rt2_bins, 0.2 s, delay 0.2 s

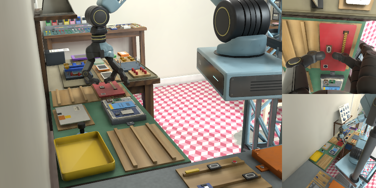R 542 -284 43, 1 0 -100, -97 -24 0, 19, tips 0 -23 158, 30 102 173, 0 19 161, -30 102 173. Base. Camera 428 1025 442, -4 -94 -33, -100 5 -4

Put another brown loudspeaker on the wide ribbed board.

0 121 164 131 128 128 128 220 128 128 128 128 130 125 128 128 128 128 131 125 128 128 128
